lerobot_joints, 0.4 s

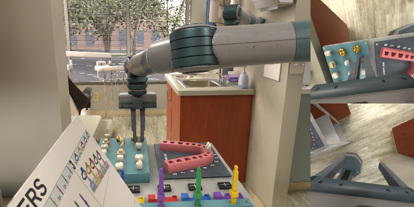R joints 100 48 -83 125 -76 98 -101, 477 -213 228, 0 0 -100, 0 -100 0, 128. L joints 87 39 -99 82 89 -78 -16, 688 280 23, -1 -1 -100, -86 -50 1, 15. Torso joints 751. Base. Camera 246 1055 374, 42 -87 -24, -90 -44 0
{"right_j1.pos": 100.0, "right_j2.pos": 47.5, "right_j3.pos": -82.8, "right_j4.pos": 125.3, "right_j5.pos": -76.1, "right_j6.pos": 97.8, "right_j7.pos": -100.8, "right_grip.pos": 100, "left_j1.pos": 87.0, "left_j2.pos": 39.0, "left_j3.pos": -99.3, "left_j4.pos": 82.1, "left_j5.pos": 89.5, "left_j6.pos": -78.4, "left_j7.pos": -16.5, "left_grip.pos": 12, "t1.pos": 751.0, "forward.pos": 0.0, "left.pos": 0.0, "turn_left.pos": 0.0}

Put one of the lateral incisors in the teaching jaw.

{"right_j1.pos": 100.0, "right_j2.pos": 47.5, "right_j3.pos": -82.8, "right_j4.pos": 125.4, "right_j5.pos": -76.1, "right_j6.pos": 97.8, "right_j7.pos": -100.8, "right_grip.pos": 100, "left_j1.pos": 90.7, "left_j2.pos": 40.6, "left_j3.pos": -98.5, "left_j4.pos": 86.5, "left_j5.pos": 91.1, "left_j6.pos": -81.8, "left_j7.pos": -10.3, "left_grip.pos": 10, "t1.pos": 750.9, "forward.pos": 0.0, "left.pos": 0.0, "turn_left.pos": 0.0}
